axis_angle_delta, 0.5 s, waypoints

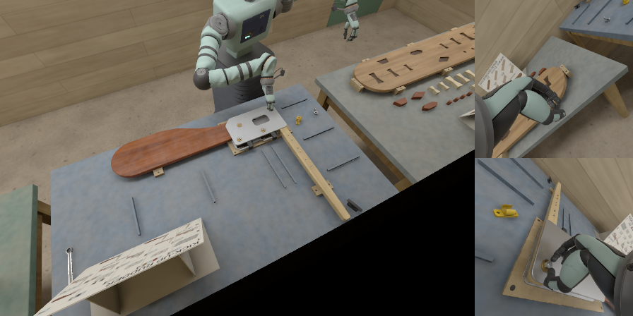R 509 -238 51, 0 0 -100, 83 -56 0, 7, tips 10 24 91, 15 48 93, 6 38 53. L 467 356 150, 0 0 -100, -98 20 0, 12, tips 13 -27 104, 18 -52 105, 3 -52 105. Base. Camera 1019 -820 845, -42 31 -85, 62 78 -3

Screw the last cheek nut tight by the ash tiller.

right position: -0.4 -0.2 2.4; rotation: -0.01 0.01 1.00 8.3; gripper: 0.9; thumb: 0.3 0.0 0.0; index: -0.1 0.7 -0.1; middle: 0.0 -0.1 0.8
left position: 0.0 0.0 0.0; rotation: 0.98 -0.16 -0.13 0.4; gripper: 1.3; thumb: 0.0 0.0 0.0; index: 0.0 0.0 0.0; middle: 0.0 0.0 0.0
base: 0.0 0.0 0.0
